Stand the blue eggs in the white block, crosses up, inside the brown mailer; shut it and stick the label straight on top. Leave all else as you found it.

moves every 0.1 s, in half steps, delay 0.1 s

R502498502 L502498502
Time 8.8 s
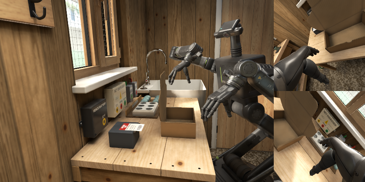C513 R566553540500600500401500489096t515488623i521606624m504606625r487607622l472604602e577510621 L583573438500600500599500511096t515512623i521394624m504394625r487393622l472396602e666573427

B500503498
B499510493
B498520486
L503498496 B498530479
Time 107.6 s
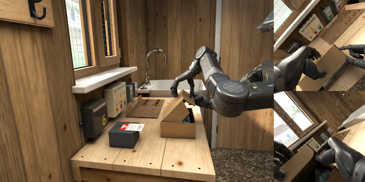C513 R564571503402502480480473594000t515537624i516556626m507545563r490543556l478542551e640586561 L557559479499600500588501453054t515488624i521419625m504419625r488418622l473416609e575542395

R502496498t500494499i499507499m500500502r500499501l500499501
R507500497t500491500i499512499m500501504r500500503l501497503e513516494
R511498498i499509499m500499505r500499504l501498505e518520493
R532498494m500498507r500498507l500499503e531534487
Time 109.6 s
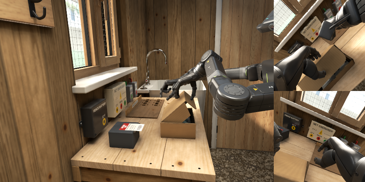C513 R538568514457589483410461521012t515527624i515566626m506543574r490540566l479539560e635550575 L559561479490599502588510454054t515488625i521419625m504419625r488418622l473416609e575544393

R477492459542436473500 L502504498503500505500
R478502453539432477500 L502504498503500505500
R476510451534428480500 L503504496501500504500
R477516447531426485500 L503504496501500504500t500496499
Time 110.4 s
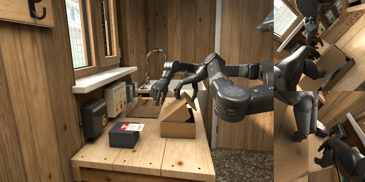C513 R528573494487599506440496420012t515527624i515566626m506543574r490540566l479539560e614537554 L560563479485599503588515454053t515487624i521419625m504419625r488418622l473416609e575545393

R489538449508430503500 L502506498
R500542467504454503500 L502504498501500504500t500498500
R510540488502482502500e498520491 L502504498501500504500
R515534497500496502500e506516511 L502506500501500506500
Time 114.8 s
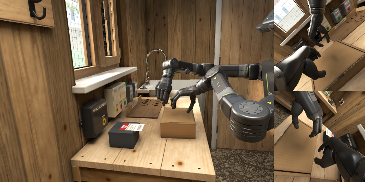C513 R536571492492600504455500411012t515527624i515566625m506543575r490540566l479539560e612538552 L550572466473595514587530460053t515487624i521419625m504419625r488418622l473417609e580554376

R525492521497520493500 L415492421526494525500
R525490521497520493500 L415496419530496526500
R525490519497520495500 L417504420532496526500e563520420
R527490519497520495500 L413514417533498528500
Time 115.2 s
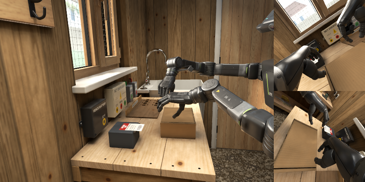C513 R541570496497600502442500418012t515527624i515566625m506543575r490540566l479539560e617536558 L530571450456584531580552472054t515487624i521419625m504418625r488418622l473416609e592559355

R527488521495520495500 L417518422535500531500
R519492518497514495500 L441518445527502521500
R509496508498506498500 L474510475512502510500
R504498503 L493500493
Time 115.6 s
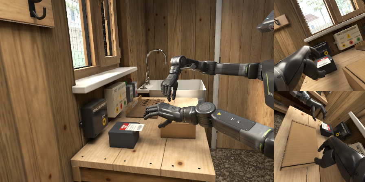C513 R545568499500600500433500426012t515527624i515566625m506543575r490540566l479539560e621535564 L515574436443568547570570484054t515487624i521419625m504418625r488418622l473416609e604565345

hold
hold
L502498502
L499498504502500502500t500498500i500502500m500502500r500502500l500502500
L490512510505500515500t500492500i500507500m500507500r500507500l500507500
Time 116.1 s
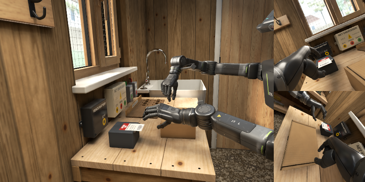C513 R545568500500600500433500426012t515527624i515566625m506543575r490540566l479539560e621535564 L515574435442567547569571484054t515487624i521419625m504418625r488418622l473416609e604566344

L476530520508500532500t500488500i500512500m500512500r500512500l500512500
L469540525509500538500t500489500i500512500m500512500r500512500l500512500
L465538522510498536500t500490500i500511500m500511500r500511500l500511500
R504496501 L467530514506498525500t500497500i500506500m500505500r500505500l500505500
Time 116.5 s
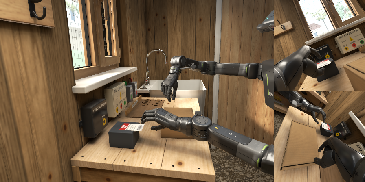C513 R545568500500600500433500426012t515527624i515566625m506543575r490540566l479539560e621535564 L510579439432553551555583488032t515477624i521430626m504430625r488430622l472428609e607583353

L468520510502498513500t500497500i500504500m500504500r500503500l500503500
L474502507m500501500
L482500507t501489497i500507498m500504499r500501500
L489496502t500498500i501500500m500501500
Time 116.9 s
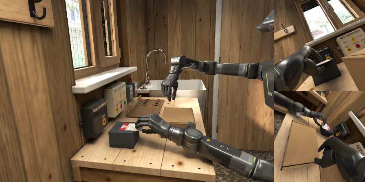C513 R546568500500600500433500426012t515527624i515566625m506543575r490540566l479539560e621535564 L502583442426543551545589490021t515472624i521437626m504436625r488435622l472434609e610598368

L498496502i500498500
hold
hold
Lt500499500i500501500m500502500r500502500l500502500
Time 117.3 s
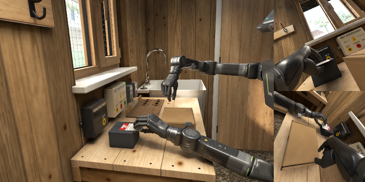C513 R546568500500600500433500426012t515527624i515566625m506543575r490540566l479539560e621535564 L501583442425543551545589490018t515470624i521437625m504437625r488436622l472434609e610598370

Lt500495500i500504500m500505500r500505500l500505500
Li500504500m500505500r500505500l500505500
Lt500495500i500505500m500505500r500506500l500505500
R502498500 Lt500496500i500505500m500505500r500506500l500505500
Lt500496500i500505500m500505500r500506500l500505500
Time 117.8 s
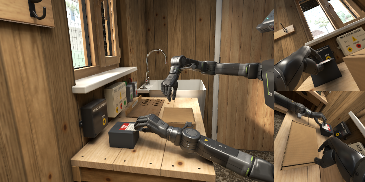C513 R546568500500600500433500426012t515527624i515566625m506543575r490540566l479539560e621535564 L501583442426543551545589490008t515465624i521441625m504443625r488441622l472439609e610598370

Lt500495500i500505500m500501500r500501499l500506500
Lt499500500i500505500r500500499
Lt500497499i500501500m501503499r500502499l501505500
Lt500494498i500502499m501506498r500502499
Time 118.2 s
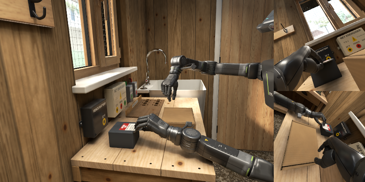C513 R546568500500600500433500426012t515527624i515566625m506543575r490540566l479539560e621535564 L501583442425543551544589490001t515462625i521447626m504444626r487444622l472446609e610598370

L502496500t501489496i500503498
L515484497500500502500t501489496m500506497r500502499e499490482
L530466493502500502500i499505498m500507497l500501500e501478460
L544436492503500507500
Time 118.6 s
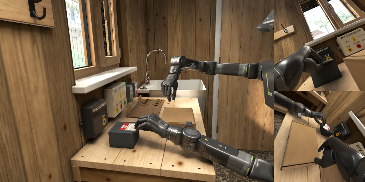C513 R545568500500600500433500426012t515527624i515566625m506543575r490540566l479539560e621535564 L501582442425542551544589490000t515459624i521447625m504446626r487445621l473449609e609597369

L548414493502500511500i499506497
L562418515502500513500i500507497m500503498
L582438543502500513500m500503499
L600464567502500511500e509514508
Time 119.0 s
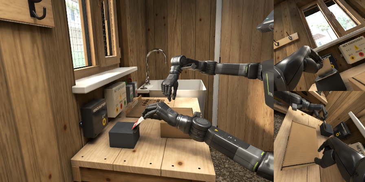C513 R546568499500600500433500426012t515527624i515566625m506543575r490540566l479539560e621535564 L512567442423537552538592492000t515458623i520447625m504448625r487446621l473450609e610591359

L609482581502502509500e509528526
L612494588503500507500e514542543
L612504586501500504500e520550557
L612512586501500504500e527554566
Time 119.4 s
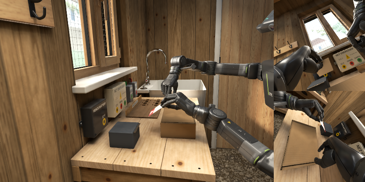C513 R546568500500600500433500426012t515527624i515566625m506543575r490540566l479539560e621535564 L534562458420531552532594493000t515459623i521447625m504448626r487446621l473450609e612596364

L607516583
L576510561
L539504532
L513500508500502502500
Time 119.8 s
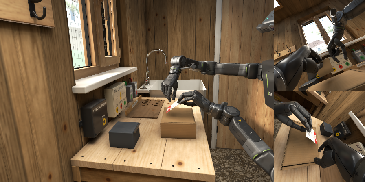C513 R546568500500600500433500426012t515527624i515566625m506543575r490540566l479539560e621535564 L554565474420529552531595494000t515459623i521447625m504448626r487446621l473450609e618607378

L504500501
hold
hold
R499498482t500498500i500502500 L502506500494496501500
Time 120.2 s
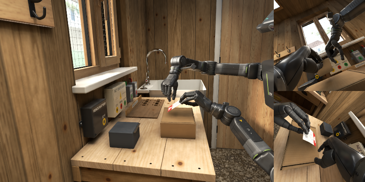C513 R546568500500600500433500426012t515527624i515566625m506543575r490540566l479539560e621535564 L556565476420529552530595494000t515459623i521447625m504448626r487446621l473450609e619608379

R497498463t500493500i500508500 L502516500487492502500
R494500454t500492500i500508500 L502520500489494502500
R491502458 L502520498496498499500
R493506458e480494474 L504518499498500491500
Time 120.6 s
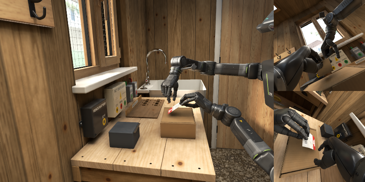C513 R545568494500600500433500426021t515522624i515572625m506543575r490540566l479539560e618535560 L556569476418531548529595489000t515459623i521447625m504448626r487446621l473450609e620608379

R493510458 L507516497496500487500
R493514460 L509516498497500485500
R495522462 L511518498497500483500
R494522464 L510514500497500485500
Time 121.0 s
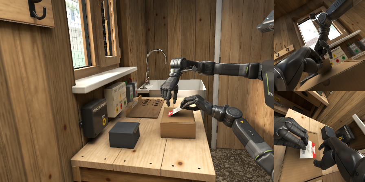C513 R543571485500600500433500426025t515519624i515574625m506543575r490540566l479539560e614535555 L557573475420538547537592487000t515459623i521447625m504448626r487446621l473450609e621608378

R496524469 L508510499496500489500
R497528481 L506504499
R501532494 L502500500500500498500t500493498m501504498
R502528498
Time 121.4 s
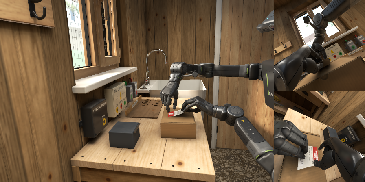C513 R541577479500600500433500426025t515519624i515574625m506543575r490540566l479539560e612538551 L558576475424546546544589485000t515459623i521447625m504448626r487446621l473450609e620608378

R502522500 L502498500
R502514500 Le492496497
hold
hold
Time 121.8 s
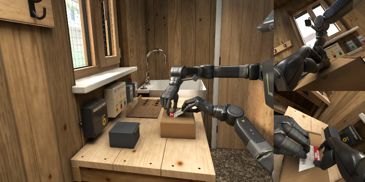C513 R541580478499600499433499426024t514519624i515573625m506543575r490540566l479539560e612540551 L558576475424546546545588486000t515459624i521448625m505448625r487446621l473450609e620608378

Rt501501501
R504510503i499503501 Lt501494498i500504499m500503499
Lt500498499i500501499m500501499
Rt502501500 Lt500501500i500499500m500499500r500499500
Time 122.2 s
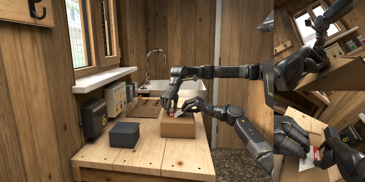C513 R541580478499600499433499426024t514519625i515573625m506543575r490540566l479539560e612540551 L558576475424546546545588486000t515459624i521447625m504448626r487446621l473450609e620608378

Lt500501500m500498500r500498500l500498500
Ri500503501 Lt500502500i500498500m500498500r500497500l500497500
Ri500504501 Lt500502500i500497500m500497500r500497500l500496500
Lt501506500i500494500m500493500r500494500l500493500
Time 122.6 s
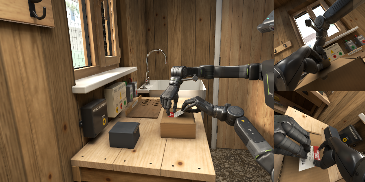C513 R541580478499600499433499426024t515520625i515573625m506543575r490540566l479539560e612540551 L559576475424546546545588486000t515462624i521446625m504447625r487444621l473449609e620608378

Lt501509500i500492501m500491500r500494501l500489500
Ri499504500 Lt501509500r500495501l500492500
Ri499505500 Lt501507500l500493500
Rt501500499 Ll500496500
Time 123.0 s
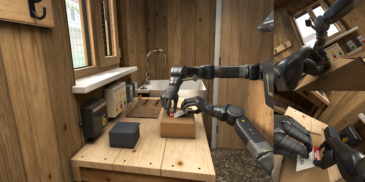C513 R541580478499600499433499426023t515520625i516573625m506543575r490540566l479539560e612540551 L559576475424546546545588486017t515470624i521438625m504438625r487438622l473438609e620608378

Li500499500
hold
Rt500499500i499505501 Lt500499500
hold
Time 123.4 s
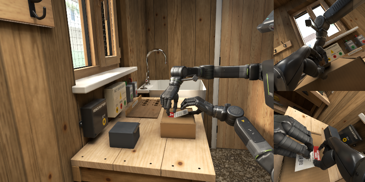C513 R541580478499600499433499426023t516520624i515573625m506543575r490540566l479539560e612540551 L558576475424546546544588486022t515474624i521437625m504437625r487437622l473434609e620608378

Rt499499501 Lt500502500i500496500m500496500r500495500l500496500
L506498499t500503500
L511498498
Ri498506501 L519496495
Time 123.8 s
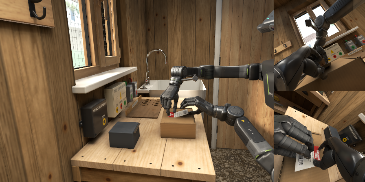C513 R541580478499600499433499426023t516520624i515573625m506543575r490540566l479539560e612540551 L559576475424546546545588486027t515476624i521434625m504434625r487433622l473431609e620608378

L530496493
L538496491t502499500
L535494486
R502498502i500504500 L514472456
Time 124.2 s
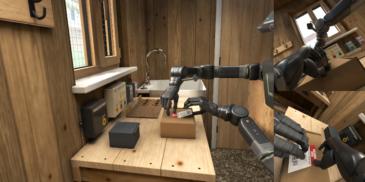C513 R542580478499600499433499426025t515519625i514575626m506543575r490540566l479539560e612540551 L564576474424546546544589486028t515476624i521433626m504433625r487432622l473430609e623609377

R504488501502498498500 L487450425498500498500t500499500e475454426
R519482495500482500500i500502500 L457446413493502495500t500499500e454426408
R536484490500464500500i501497500 L434456419489504494500t499499500e450408406
R540498493500464500500i501496500 L420466428487504492500t499499500e455402412
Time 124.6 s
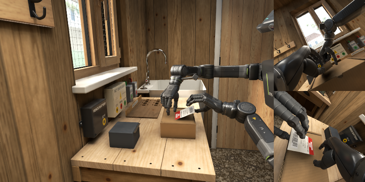C513 R543578478500600500437499422027t515519625i514579626m506543575r490540566l479539560e612540552 L561568461425548545546587484027t516475624i521433626m504433625r487432622l473430609e619601364

R532506494500472500500i501496500 L410470435486506489500t499499500
R519516497 L406474436484506489500
R508520499e500504500 L408474436486506489500
L426478448489506492500
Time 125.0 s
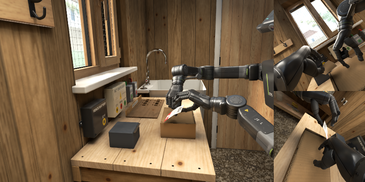C513 R549580477500600500454500411025t515519625i515575626m506543575r490540566l479539560e613542553 L543563446431558543551581473026t515474624i521433626m504433625r487432622l473430609e611579347

L450484464491504494500
R504496503 L475492483
R506484501502498498500i500500499 L493496495
R521480498
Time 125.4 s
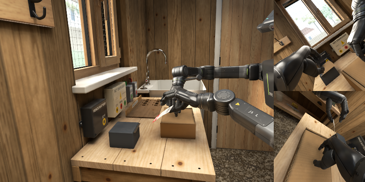C513 R549580477500600499454499411025t515519625i515575626m506543575r490540566l479539560e613542553 L531560437435564541554577466026t515474624i521433626m504433625r487432622l473430609e610567341

R538484493500500500500 L504496501500500500500
R542496493
R534506494i500500501 L504498503
R521518498
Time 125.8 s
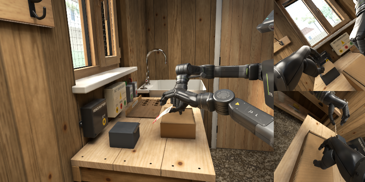C513 R555578475500600500454500411025t515519625i515574625m506543575r490540566l479539560e615541556 L531559437435564541554577466026t515474624i521433626m504433625r487432622l473430609e610567340

R508522499
Lt501501500
hold
R504492503i500501500
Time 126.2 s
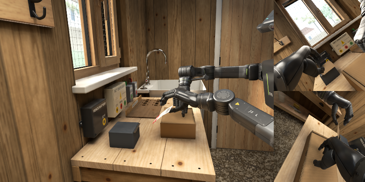C513 R557581475500600500454499411025t515519625i515574626m506543575r490540566l479539560e616542557 L531559437435564541554577466026t515474624i521433626m504433625r487432622l473430609e610567340

R503476505
R502448511500502500500
R506432521500504502500e508462512
R513440551498510502500e528468536 Lt499499500
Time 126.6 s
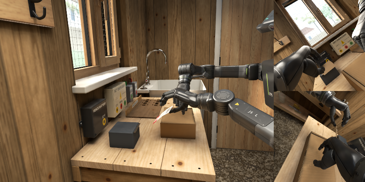C513 R558576476500600500454500411025t515519625i515575626m506543575r490540566l479539560e616540557 L531560437435564541554577466027t516475624i521433626m504433625r487432622l473430609e610567340

R518458579497516504500
R520468593495518503500
R521470595495518503500
R522472593493520503500
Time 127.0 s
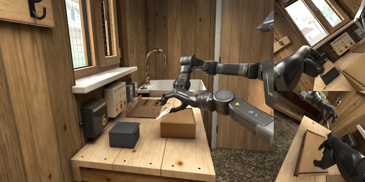C513 R560566490498600498445497417025t515519625i515575626m506543575r490540566l479539560e625536568 L531560437435564541554577466026t515474624i521433626m504433625r487432622l473430609e610567341

R520474589495518503500e566496551
R517478574495514503500e554494538
R513482553498510502500
R507490528498506500500
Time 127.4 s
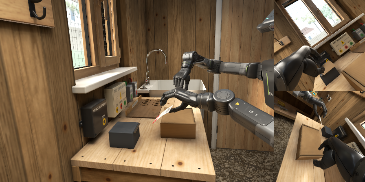C513 R564560508494600494435492425025t515519625i515575626m506543575r490540566l479539560e638535578 L531559437435564541554577466026t515474624i521433626m504433625r487432622l473430609e610567340

hold
Lt500501500
hold
hold
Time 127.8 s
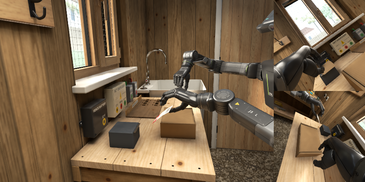C513 R565559512494600493433491426025t515519625i515575626m506543575r490540566l479539560e641535580 L531560437435564541554577466026t515474624i521433626m504433625r487432622l473430609e610567340

hold
R487504492502500500500t500502500i500498500 L521504530503494507500t501499500i500502500m500501500r500502500l500501500
R473512483502500498500 L542510560508490514500t500495500i500505500m500505500r500505500l500505500
R465516477503500496500t500506499i500494499m500500499r500500499l500500499 L550514572511486516500i500505500r500505500e490594575
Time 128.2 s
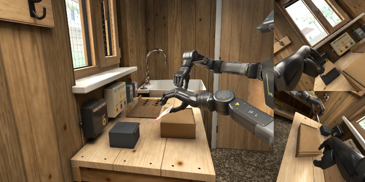C513 R564560511494600494433492426025t515519625i515574626m506543575r490540566l479539560e639535579 L532560439433563540553578467027t515475624i521433626m504433625r487432622l473431609e609570342

R467514478505500497500t500503500i500497500 L550510570511486516500t500495500i500506500m500505500r500506500l500505500
R468512476505500497500t500503500i500498500 L552510571511486516500t500495500i500506500m500505500r500506500l500505500
R468512476t500506499i500494499m500500499r500500499l500500499 L552510571511488518500t500496500i500506500m500505500r500506500l500506500
R468512476502500498500t500501500i500498500m500500501r500500501l500500501 L550510570511488518500t500495500i500506500m500505500r500506500l500506500
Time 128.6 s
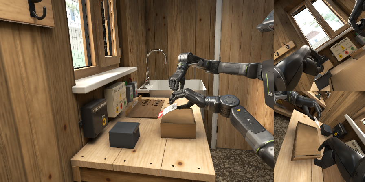C513 R556563506497600497433496426018t515523625i515571625m506543574r490540566l479539559e631535573 L542562454423551538547586479014t515469624i521440626m504440626r487440622l472437609e608590360

R467512478504500499500r500500501 L548512570511490518500t500495500i500506500m500505500r500506500l500506500e530568593
R467512478505500497500 L549512568511490518500t500495500i500506500m500505500r500506500l500506500e535558588
R469512478i500501500 L547510566511490518500t500495500m500505500e536548580
R481508484502500498500 L533506545508494514500t500495500
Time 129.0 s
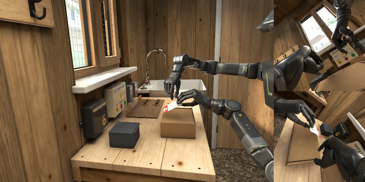C513 R549566502500600499433499426016t515525624i516569625m506543574r490540566l478539560e624535567 L552565469414537535536593489001t515463625i521447626m504446626r487447622l472445610e614606380

R491502492 L517502519t500496499i499503499m500501499r500504500l500505500
R499498496 L506498503502500502500t501493497i499506498m500501498
Lt501489496i499509497m500502498
R502498498 Li499508497
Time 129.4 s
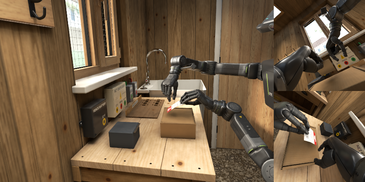C513 R546568500501600500433500426016t515525624i516569625m506543574r490540566l478539560e621535564 L556565475411531534530595494000t515461625i521449626m504448625r487452622l472450610e618609387

Lt501488496m500504499
hold
hold
L500498498i500505498
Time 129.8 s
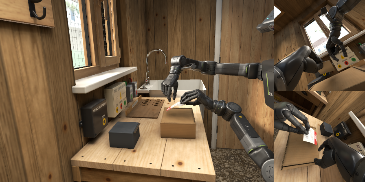C513 R546568500500600500433500426016t515525624i516569625m506543574r490540566l478539560e621535564 L556565475411531534530595494000t514461624i520451625m504448625r487453622l472451610e618609387

L501498496
R502498498
hold
hold
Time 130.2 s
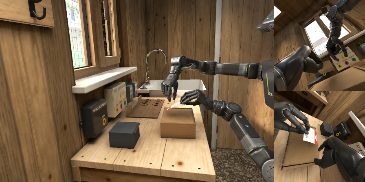C513 R546568500500600500433500426016t515525624i516569625m506543574r490540566l478539560e621535564 L556565475411531534530595494000t514461624i521451625m504448626r487453622l472451610e618609387

R500498480500490500500 L506508499511500498500
R497498463500480500500 L508518499521500496500
R494500454502476500500 L507522497521500496500
R494502456500476500500 L507520497517500497500
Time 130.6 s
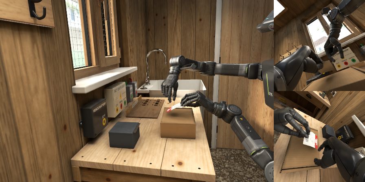C513 R545568495501600500440500420016t515525624i516569625m506543574r490540566l478539560e619536561 L557568475411529536532595503000t514461624i521451625m504448626r487453622l472451610e621611388

R494506456500476500500 L506522499507500493500
R493512458500476502500 L504520501500500488500
R493516462500478502500e478506465 L502516498497500481500
R494520464500478500500 L504514499494500477500
